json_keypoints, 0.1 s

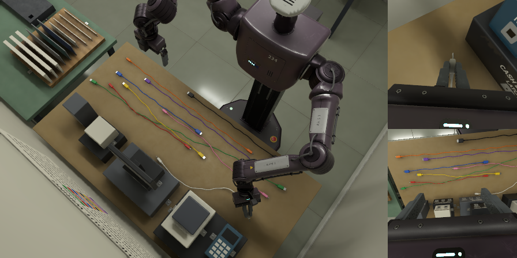R 381 -343 463, 0 0 -100, 0 100 0, 110. L 562 312 67, 39 51 -77, 80 -60 -1, 11. Base. Camera 807 233 1475, -27 -24 -93, -64 77 -1
{"right": {"points": [380.9, -343.9, 583.2, 380.6, -408.5, 463.0, 380.6, -278.5, 463.4]}, "left": {"points": [515.5, 250.4, 158.5, 574.1, 302.9, 66.5, 549.4, 321.6, 66.7]}, "base": [0.0, 0.0, 0.000]}

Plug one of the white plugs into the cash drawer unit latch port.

{"right": {"points": [380.6, -342.8, 583.7, 380.4, -407.6, 463.6, 380.5, -277.6, 463.8]}, "left": {"points": [504.6, 238.6, 161.4, 570.5, 279.3, 69.3, 557.7, 295.1, 69.4]}, "base": [0.2, 0.1, 0.000]}
